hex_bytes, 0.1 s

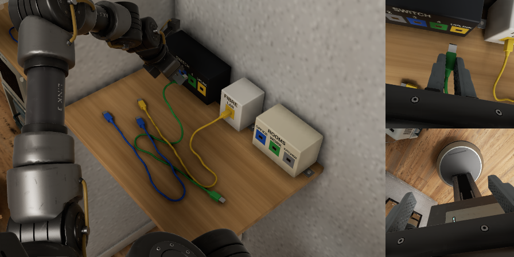R 34 638 210, 0 100 0, 2 0 -100, 110. L -26 884 1004, 40 87 29, 60 0 -80, 14. Camera 1002, 1 73 68, 100 -2 0

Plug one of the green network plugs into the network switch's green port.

8008008008008008000007E27B18C38127EB7E7FFF
